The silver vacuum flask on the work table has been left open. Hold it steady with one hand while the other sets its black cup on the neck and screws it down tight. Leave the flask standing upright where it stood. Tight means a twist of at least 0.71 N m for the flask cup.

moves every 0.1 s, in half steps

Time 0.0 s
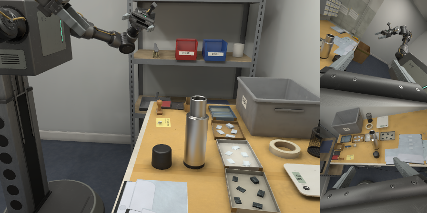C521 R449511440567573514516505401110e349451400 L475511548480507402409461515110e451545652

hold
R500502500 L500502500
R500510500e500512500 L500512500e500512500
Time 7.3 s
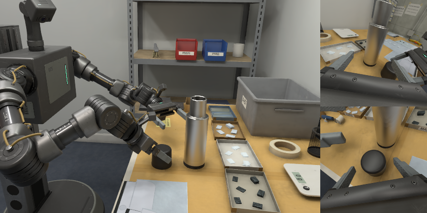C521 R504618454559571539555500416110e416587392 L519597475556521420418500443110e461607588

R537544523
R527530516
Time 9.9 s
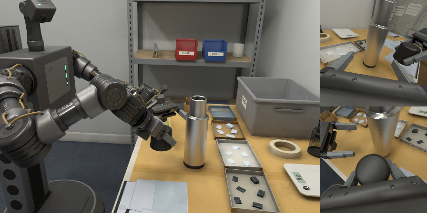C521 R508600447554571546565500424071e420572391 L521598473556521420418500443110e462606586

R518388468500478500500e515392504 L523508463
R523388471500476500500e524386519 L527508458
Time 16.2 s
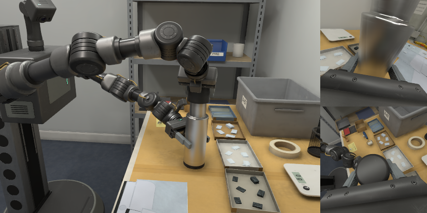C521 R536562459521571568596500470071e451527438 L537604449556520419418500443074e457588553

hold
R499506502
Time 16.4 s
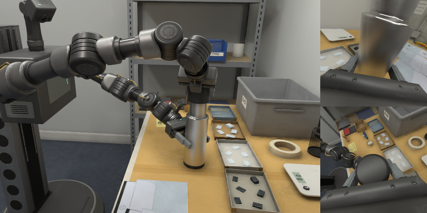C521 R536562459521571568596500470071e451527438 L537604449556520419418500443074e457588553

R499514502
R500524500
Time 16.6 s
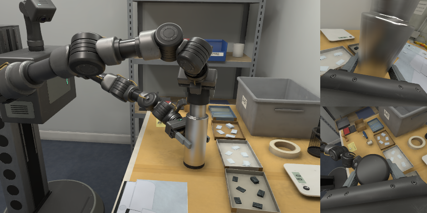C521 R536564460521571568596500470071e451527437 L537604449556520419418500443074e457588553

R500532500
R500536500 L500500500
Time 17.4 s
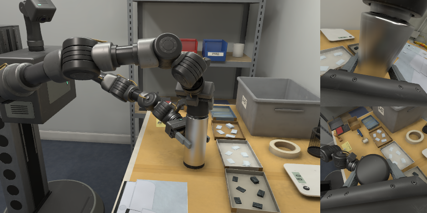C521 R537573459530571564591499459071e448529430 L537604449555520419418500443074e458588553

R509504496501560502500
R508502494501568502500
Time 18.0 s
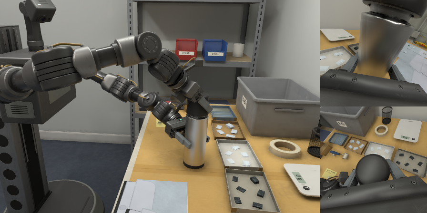C521 R539573456564571530543500410071e438532412 L537604449556520419418500443074e458589554

R505500491502570501500
R503500488502570501500
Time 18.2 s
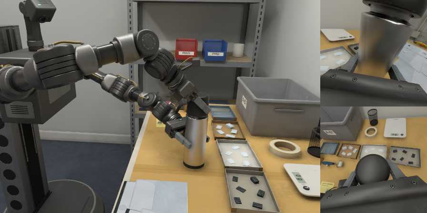C521 R539573455570570514521499402071e438531413 L537604449556520419418500443074e458589554

R503500488502572501500
R501500490502572501500
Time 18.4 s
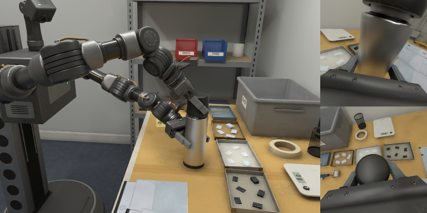C521 R539573454571570497497499400071e441529418 L537604449555520419418500443074e458588554

R499500489502572501500e540466586
R496500491502572501500e537454604
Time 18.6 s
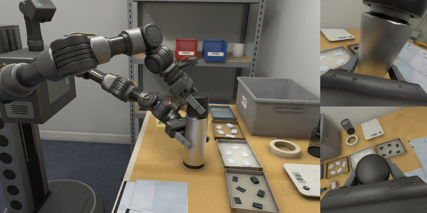C521 R539573453568570481473499404071e445526426 L537604449556520419418500443074e458588554

R496500491502572501500e534450622
R495502490502572501500e531456638
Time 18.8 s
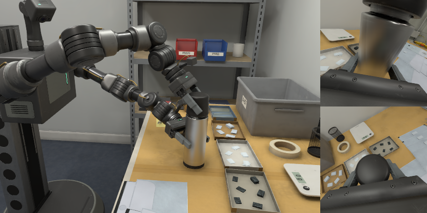C521 R539573452562570465451499413071e448522437 L537604449556520419418500443074e458588554

R495500490502570501500e530474644
R494500492502560501500e524492627
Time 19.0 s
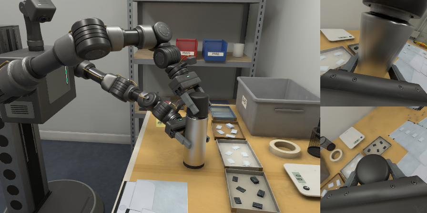C521 R538573450552571452432499426071e451518450 L537604449556520419418500443074e457588553

R495500496502546501522e519506601
R496500499502526499500
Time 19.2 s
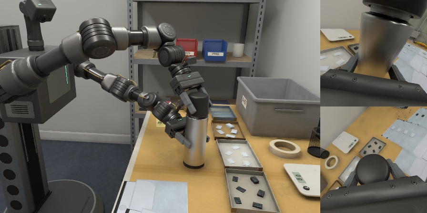C521 R538573450545571446423500436081e453519461 L537604449555520419418500443074e457588553

hold
hold
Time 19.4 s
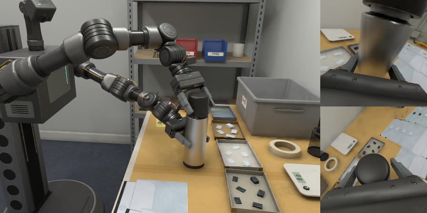C521 R537573450544571445422500438093e453519463 L537604449556521419418500443074e457588553

R502500499500496500500
R505498504500480500500
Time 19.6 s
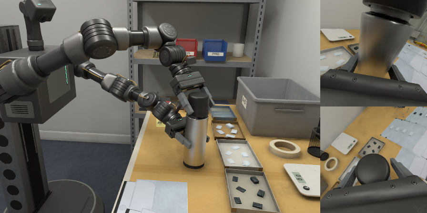C521 R538573450545571445422500437093e453519463 L537604449556521419418500443074e457588553

R507498504500458500500
R509498507500430500500
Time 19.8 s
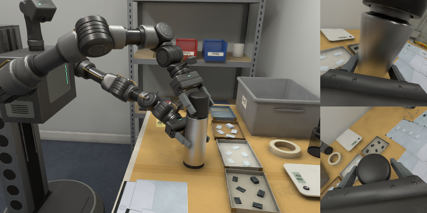C521 R539573451553571454434500425093e451517456 L537604449556521419418500443074e457588553

R507500510500408500500e440476346
R506500516500396500500e431494341
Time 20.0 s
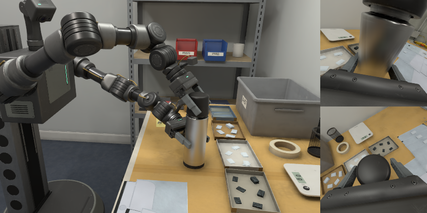C521 R539573452563571467454500411093e446514442 L537604449556521419418500443074e457588553

R503500520502392501500e436516355
R502500521502392501500e445532378
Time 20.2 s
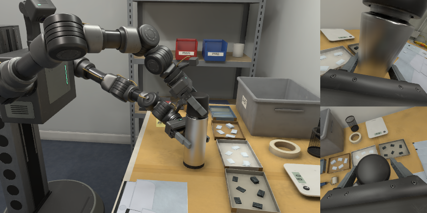C521 R539573454570571498497500400093e440515428 L537604449556521419418500443074e458588553

R498500520502390499500e462538408
R494500519502392499500
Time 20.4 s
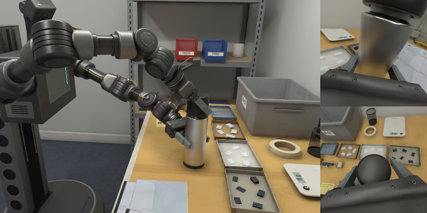C521 R539573456566571523533500406093e436518418 L537604449556521420418500443074e458588553

R493498517501392498500
R489498516501394498500
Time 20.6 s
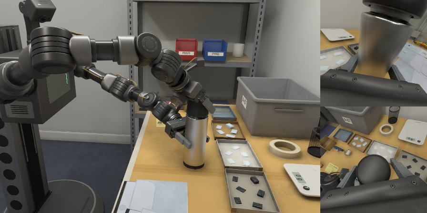C521 R538573458554571545564500423093e435522415 L537604449556521420418500443074e458588553

R488500513500398500500
R489500509502414501500
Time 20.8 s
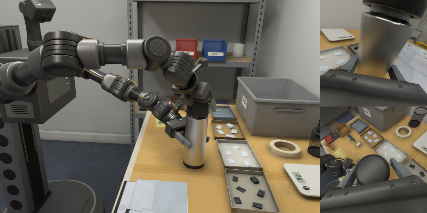C521 R537573459536571561586500449093e440525420 L537604449556521420418500443074e458588553

R490500507502434501464
R491500504500462500500
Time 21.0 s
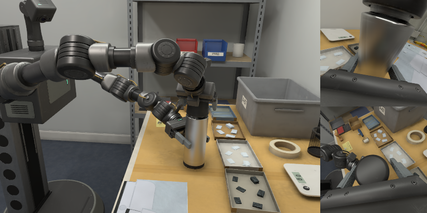C521 R536573459523571567595500467093e446528427 L537604449556521420418500443074e457588553

hold
hold
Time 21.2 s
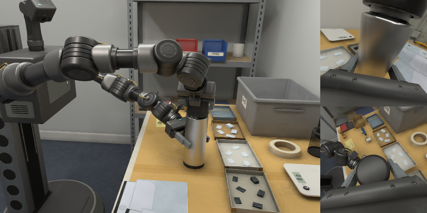C521 R536573459521571567596500471073e448529430 L537604449556521419418500443074e457588553

R500500500502500501500
hold
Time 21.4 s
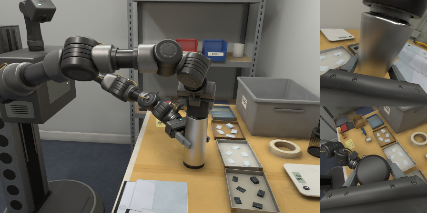C521 R536573459521571567596500471072e448529430 L537604449556521419418500443074e457588553

R499500502500502500500
R502502501500512500500
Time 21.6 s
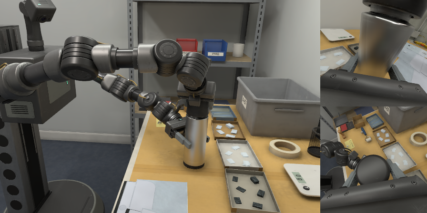C521 R536573459522571567595500470072e448529430 L537604449556520419418500443074e457588553

R504502499502526501500
R507502496502546501500
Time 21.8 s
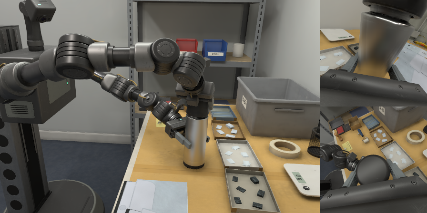C521 R536573459529571564592500460072e446528427 L537604449556521419418500443074e457588553

R510502495502560501500
R510502493502568501500
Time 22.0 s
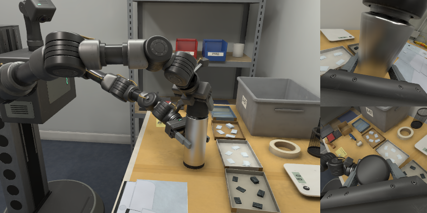C521 R537573459538571559584500446072e441525421 L537604449556520419418500443074e458588553

R510502493502570501500
R509502490502572501500
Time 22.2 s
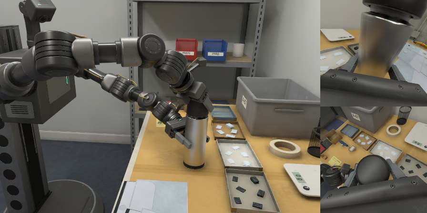C521 R538573458554571545564500423072e437524416 L537604449556520419418500443074e458588554

R507502490502572501500e482482491
R505502489502570501500e493476509
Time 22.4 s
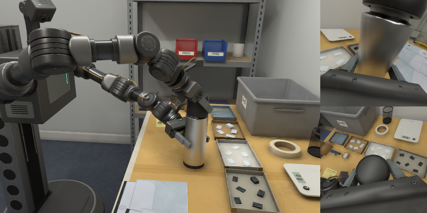C521 R539573457564571531544500410072e435522415 L537604449555520419418500443074e458588554

R505502489500570500500
R503502488502570501500
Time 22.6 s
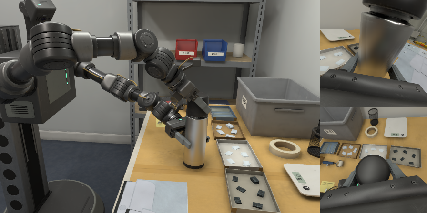C521 R539573455569571515521500402072e435520417 L537604449555520419417500444074e458588554

R501502488502572501500
R501502488500572500500
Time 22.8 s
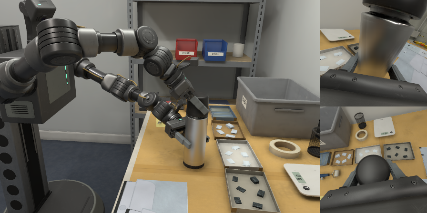C521 R540573454571571498497500400072e438518422 L537604449555521419417500444074e458588554

R499502489500572500500
R497502489500570500500
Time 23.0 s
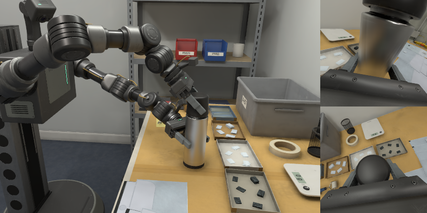C521 R539573453568571481474500404072e441516430 L537604449555520419418500443074e458588554

R495502488500570500500
R495502488500572500500
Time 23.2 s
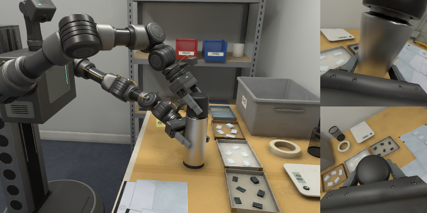C521 R539573452564571470457500410072e445515439 L537604449555521419417500444074e458588554

R495502490500572500500
R493502494501560498500e536520614
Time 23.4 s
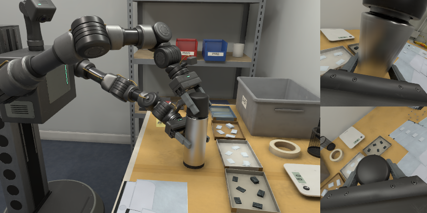C521 R538573450552571452433499426072e450517451 L537604449556520419418500443074e457588553

R493502496501546498500e523516594
R496502499501526498500
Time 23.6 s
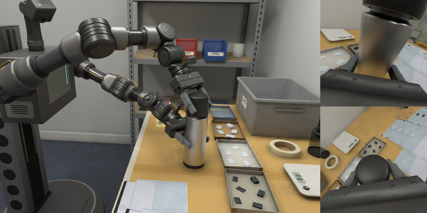C521 R537573450545571446423500436072e452518460 L537604449555520419418500443074e458588553

hold
hold
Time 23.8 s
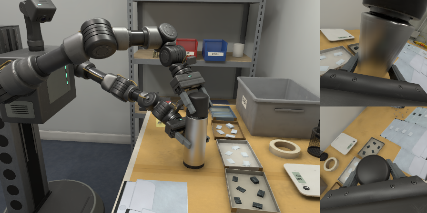C521 R537573450544571445422500437072e453519463 L537604449555520419418500443074e458588553

R501502502500502500521
hold
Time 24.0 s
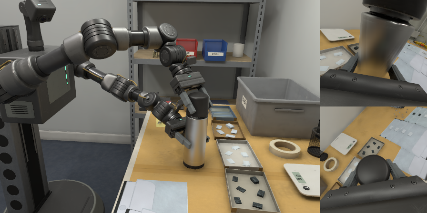C521 R538573450544571444422499438073e453519464 L537604449555520419418500443074e458588554

hold
R500500500
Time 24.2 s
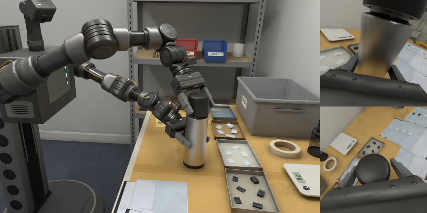C521 R538574450544571444422499438093e453520464 L537604449556521419418500443074e457588553

hold
hold
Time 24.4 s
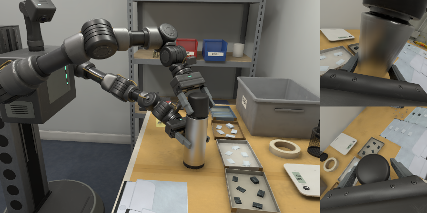C521 R538573450544571444422500438093e453520464 L537604449556521419418500443074e457588553

R500500500500496500500
R503500503500480500500
